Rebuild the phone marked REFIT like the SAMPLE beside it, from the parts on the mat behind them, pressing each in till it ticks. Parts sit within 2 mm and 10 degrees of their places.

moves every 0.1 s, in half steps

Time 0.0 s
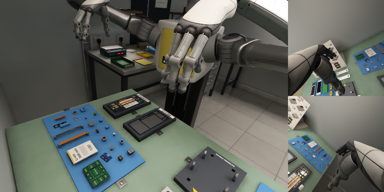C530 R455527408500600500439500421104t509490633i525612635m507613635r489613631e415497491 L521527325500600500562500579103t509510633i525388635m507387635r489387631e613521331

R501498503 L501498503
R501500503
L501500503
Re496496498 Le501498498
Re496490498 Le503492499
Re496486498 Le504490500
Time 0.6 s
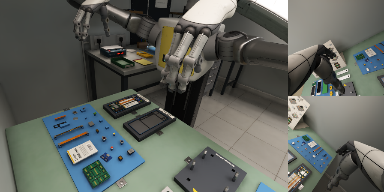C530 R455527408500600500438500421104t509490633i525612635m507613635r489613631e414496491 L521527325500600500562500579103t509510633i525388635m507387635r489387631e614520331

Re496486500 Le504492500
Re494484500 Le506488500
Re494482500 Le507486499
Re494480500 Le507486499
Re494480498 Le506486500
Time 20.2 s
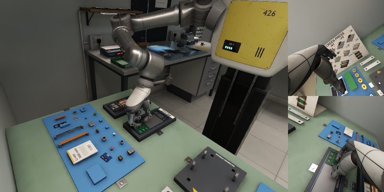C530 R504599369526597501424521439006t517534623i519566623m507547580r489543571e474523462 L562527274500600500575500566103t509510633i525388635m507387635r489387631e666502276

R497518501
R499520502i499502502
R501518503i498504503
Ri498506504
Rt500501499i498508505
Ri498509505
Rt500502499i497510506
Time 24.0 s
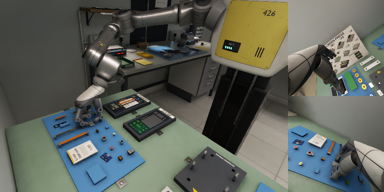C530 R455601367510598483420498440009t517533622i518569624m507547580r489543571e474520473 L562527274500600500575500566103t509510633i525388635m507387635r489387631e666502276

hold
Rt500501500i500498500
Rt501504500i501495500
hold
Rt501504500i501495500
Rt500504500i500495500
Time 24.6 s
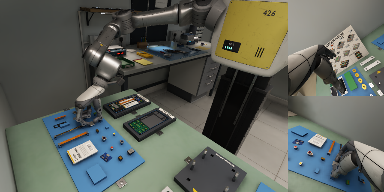C530 R455601367510598483420498440003t517537622i519564624m507547580r489543571e474520473 L562527274500600500575500566103t509510633i525388635m507387635r489387631e666502276

Rt501504500i500495500
Rt500502499i500498498
Rt500505498i501495497m500500497r500501498
Ri501494496r500500497
Rt500506498m500500496r500500497
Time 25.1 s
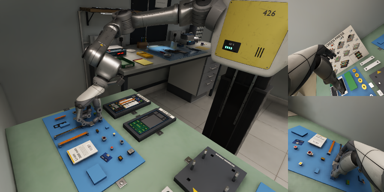C530 R455601367510598483420498440002t517537622i519563624m507547578r489544569e474520473 L562527274500600500575500566103t509510633i525388635m507387635r489387631e666502276

Rt500506498m500500497r500500497
Rm500500497r500500497
Rt500506498m500500497r500500497
hold
R502492501t500506498m500500497r500501497
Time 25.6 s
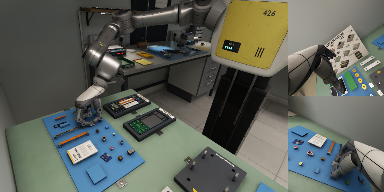C530 R455601367510598483420498440003t517537622i519563624m507548573r489543565e474520473 L562527274500600500575500566103t509510633i525388635m507387635r489387631e666502276

R506484502
R525474502t500507498m500500497r500501497
R552468500
R582470500502500501500t500507498m500500497r500501498
R602478499
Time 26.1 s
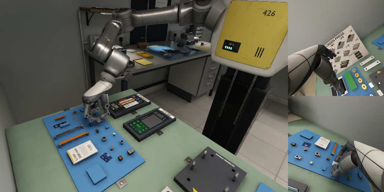C530 R465595367509598483420497440002t517537623i519563624m507548569r489545561e474518475 L562527274500600500575500566103t509510633i525388635m507387635r489387631e666502276

R613490500
R615498500t500506498m500501499r499501500
R608504500
R598508500t500507498i501494498
R574512500501500498500t500507498
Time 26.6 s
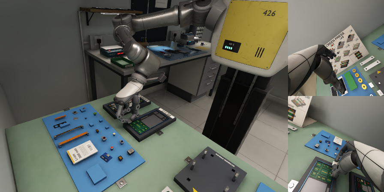C530 R493595367509598483420497441003t517537623i519563624m507549567r488546560e475525470 L562527274500600500575500566103t509510633i525388635m507387635r489387631e666502276

R549514501t500507498
R530510502t500506497
R517504501
hold
hold
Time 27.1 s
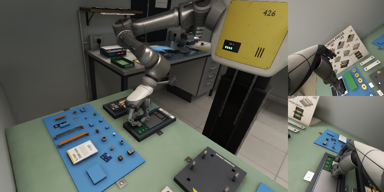C530 R501597367510598483420498441003t517537622i519563624m507549567r488546560e476530467 L562527274500600500575500566103t509510633i525388635m507387635r489387631e666502276

hold
R501506503t500506498
R503512503t500506498
R503512503t500506498
R501506503t500506498
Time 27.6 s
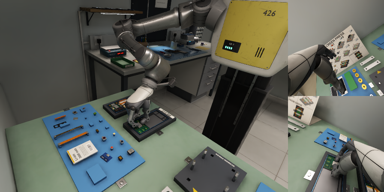C530 R501599367510598484420498441003t517537622i519563624m507549567r488546560e476531467 L562527274500600500575500566103t509510633i525388635m507387635r489387631e666502276

R501502503t500506498
Rt500504499i501496498m500500501
Rt500501499i500499499m500500501
Rt500499500i500501500m500500499
Rm500500499
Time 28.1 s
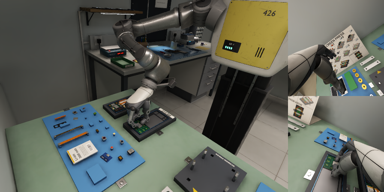C530 R501599367510598484420498441003t517537622i519564624m507549568r488546560e476531467 L562527274500600500575500566103t509510633i525388635m507387635r489387631e666502276

Rt500499500i500501500
Rt499497500i499503500m500499502r500499502
Ri499505500
Rm500500502
Ri500502500m500500503r500499502
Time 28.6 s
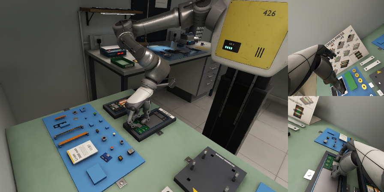C530 R501599367510598484420498441008t517534622i518568624m507548569r488545562e476531467 L562527274500600500575500566103t509510633i525388635m507387635r489387631e666502276

Rm500500506r501499505
Ri500499500m500499508r501499506
Rr500499506
Rm499500505
Rr500500503
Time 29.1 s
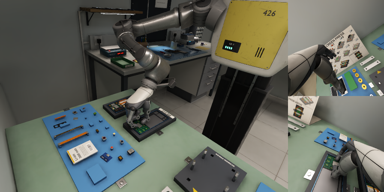C530 R501599367510598484420498441008t517534622i518568624m507547578r489543570e476531467 L562527274500600500575500566103t509510633i525388635m507387635r489387631e666502276

R501494503m500500502
R501488503m500500501
R506488507507498494500
R511494511514496486500
R512496514518496484500
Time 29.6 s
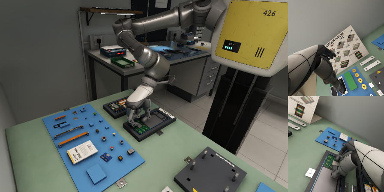C530 R502598369514598489420505440008t517534622i518568624m507547580r489544571e476528466 L562527274500600500575500566103t509510633i525388635m507387635r489387631e666502276

R510498513517496485500
R505500509510498491500
R503504503
R499510502
R497514501
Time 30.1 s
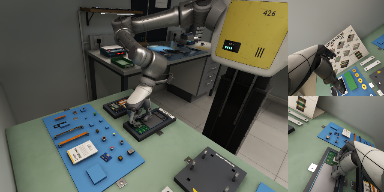C530 R504599370521598496422515439007t517534622i518567623m507547580r489544571e475527465 L562527274500600500575500566103t509510633i525388635m507387635r489387631e666502276

R497516501i500501500
R499518502
Ri499504503
Ri498506504
Ri498507505
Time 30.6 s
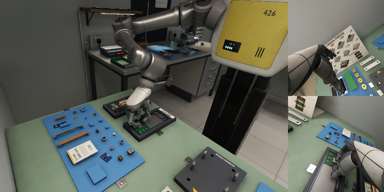C530 R503600370521598496422514439005t517534622i519564620m507547580r489544571e475527465 L562527274500600500575500566103t509510633i525388635m507387635r489387631e666502276

Ri498508506
Ri498509507
R504504506i498510507
R506496507i497511507
R505488504503500499500
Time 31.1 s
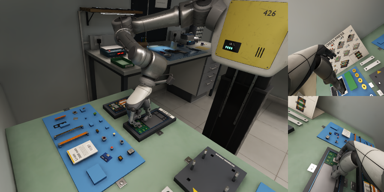C530 R504598370521598496422514439007t517534622i518567624m507547580r489544571e475527465 L562527274500600500575500566103t509510633i525388635m507387635r489387631e666503276

R502482501t500501500i499503503
R491480479497500503500t500502500i501496499
R480480455491502505500t500505499i502489495m500500498r500500498
R470484431490502509500t500502500i500496497m500500501r500499500
R462490415490504509500i500500499m500500501
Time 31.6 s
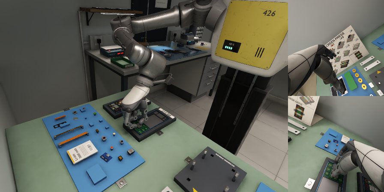C530 R499594359517598491421508439003t517537622i519564623m507547580r489543571e475526459 L562527274500600500575500566103t509510633i525388635m507387635r489387631e666502276

R460496409490504509500r500500501
R462500415489502511500
R471504434489502511500
R481506453490502509500
R487506473493502506500
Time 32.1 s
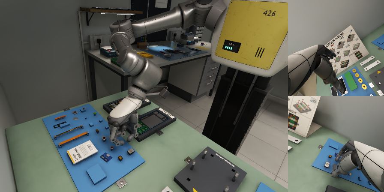C530 R490595340510598484419498441004t517537622i519566623m507547580r489543571e476529446 L562527274500600500575500566103t509510633i525388635m507387635r489387631e666502276

R491504485496502505500
hold
hold
hold
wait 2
R497502486
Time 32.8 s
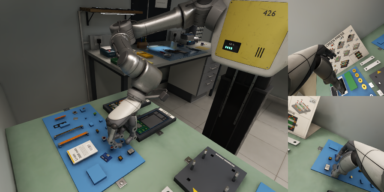C530 R489596339508598482419496441004t517537622i519566623m507547580r489543571e477530444 L562527274500600500575500566103t509510633i525388635m507387635r489387631e666502276

R496508468
R495512461
R496514464
R498512478498498499500
R500510494
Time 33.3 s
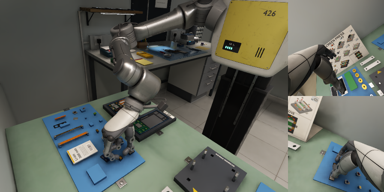C530 R488599330509598483419497441004t517537622i519566623m507547580r489543571e479532437 L562527274500600500575500566103t509510633i525388635m507387635r489387631e666502276

R499508502
hold
R501500503
Rt500501500i500499500
Rt500504500i500496500
hold
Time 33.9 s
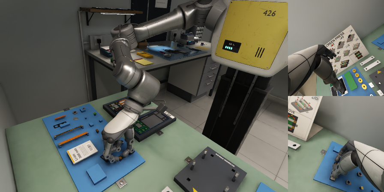C530 R488601330509598482420497441002t518538622i519565624m507547580r489543571e479533437 L562527274500600500575500566103t509510633i525388635m507387635r489387631e666502276

Rt501504500i501495500
Rt501504500i501495500
Rt501504500
Rt500502499i500498498
Rt500505498i500495497m500500497r500500497
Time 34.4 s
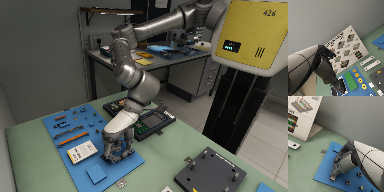C530 R488600330509598482420496441000t518541623i519561625m507547580r489543571e479533437 L562527274500600500575500566103t509510633i525388635m507387635r489387631e666502276

Rt501506497i501494496
Rm500500496r500500497
Rm500500497r500500497
Rm500500497r500500497
Rm500500497r500500497
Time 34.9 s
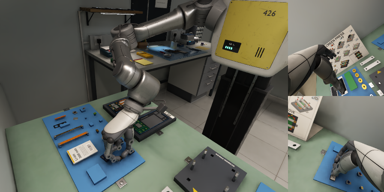C530 R488601330509598482420497441000t518541622i519561624m507547575r489544566e479533437 L562527274500600500575500566103t509510633i525388635m507387635r489387631e666502276

Rm500500497r500501497
R501492503
R501484507m500500497r500501497
R506474526
R513470551m500500497r500501498
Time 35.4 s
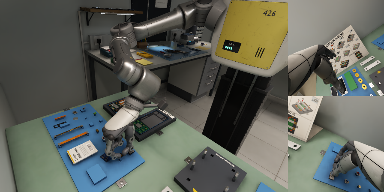C530 R489598332509598482420496441000t518541622i519561624m507547571r489545562e478531439 L562527274500600500575500566103t509510633i525388635m507387635r489387631e666502276

R521472580
R527480600m500501498r500501499
R530490610
R532498611
R529506607
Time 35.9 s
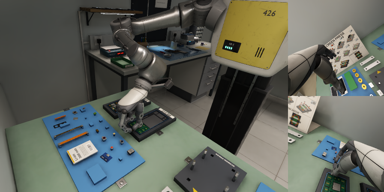C530 R496594356508598481420496441000t518541622i519561624m507548568r489546561e475527459 L562527274500600500575500566103t509510633i525388635m507387635r489387631e666502276

R527510596
R520512571
R515514547
R507512529
R506506518
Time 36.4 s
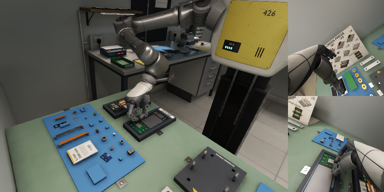C530 R500597373509598482420496441000t518541622i519561624m507548568r489546561e476527473 L562527274500600500575500566103t509510633i525388635m507387635r489387631e666502276

hold
hold
hold
R501504503
R501510503
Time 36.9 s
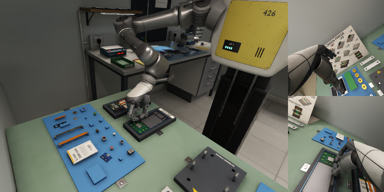C530 R501598374509598482420497441000t518541622i519561624m507548568r489546561e476527473 L562527274500600500575500566103t509510633i525388635m507387635r489387631e666502276

R501510503
R501506503499502502500
hold
R502500501500500500500t501505498i501495498m500501500
Rt500502499i500498499m500501500
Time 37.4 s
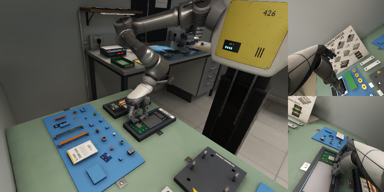C530 R501599374508598482419496441000t518541622i520562624m507548568r489546561e476528473 L562527274500600500575500566103t509510633i525388635m507387635r489387631e666502276

Rt500499500i500501500m500499500
Rm500499500
Rt500498500i500501500
Rt499496500i499503500m500500504r500499503
Rm500500506r500498506
